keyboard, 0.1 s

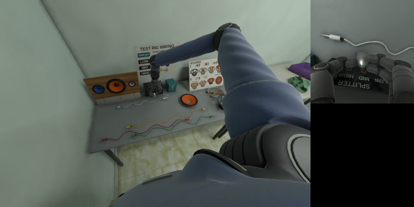R -11 719 769, -3 100 7, -92 -1 -39, 21, tips 0 -24 159, 15 17 160, -15 22 160. Base. Head -25 48. Camera 765, 0 74 67, 100 0 0

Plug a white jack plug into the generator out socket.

> r4 x15 thumb 0 1 0 index 0 -2 -1 middle 0 -2 0
